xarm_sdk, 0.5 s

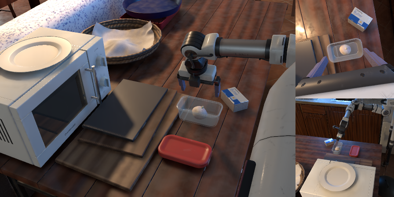R 687 448 922, 34 -1 -94, 1 -100 2, 110. Camera -158 212 1561, 70 37 -61, 42 -91 -6
arm.set_servo_cartesian([686.7, 447.7, 922.0, 179.1, -20.0, 0.8])
arm.set_gripper_position(850)

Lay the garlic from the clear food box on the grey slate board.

arm.set_servo_cartesian([700.8, 446.6, 854.0, 179.0, -19.9, 0.3])
arm.set_gripper_position(637)
